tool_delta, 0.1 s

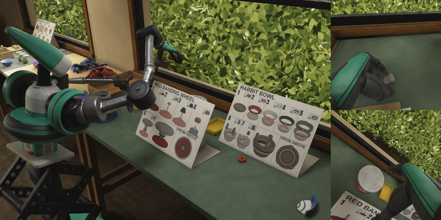R -23 561 1580, 1 100 1, 74 -1 67, 96, tips 15 -22 117, 21 117 119, 4 116 119, -13 117 115, -29 114 95. L -165 894 1881, 46 81 -36, -62 0 -78, 21, tips 15 -22 124, 15 -72 125, 6 -43 74, -9 -40 66, -21 -39 60. Base. Camera 1713, -3 45 89, 100 6 0

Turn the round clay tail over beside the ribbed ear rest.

R500500500t499500499i501503497m500500500r500500501l500500500 L497496506500500500500t500500500i500501500m500500500r500500500l500500499 B500500500
